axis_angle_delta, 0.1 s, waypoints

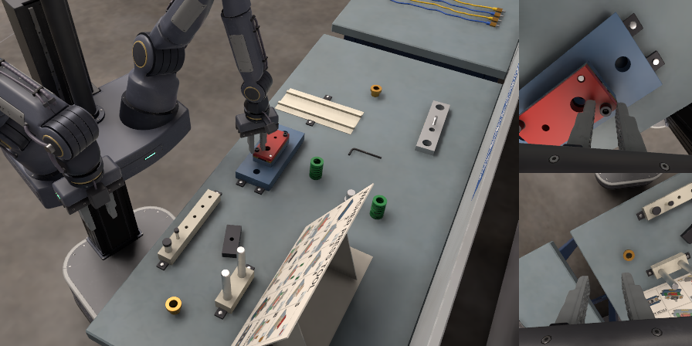R 459 -197 349, 0 0 -100, 2 100 0, 35. L 308 332 81, 0 0 -100, -36 -93 0, 22. Base. Camera 1139 -385 1165, -51 44 -74, 66 75 0

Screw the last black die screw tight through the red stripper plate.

right position: 0.0 0.0 0.0
left position: 0.0 0.0 0.0; rotation: 0.00 0.00 1.00 15.2; gripper: 0.0
base: 0.0 0.0 0.0
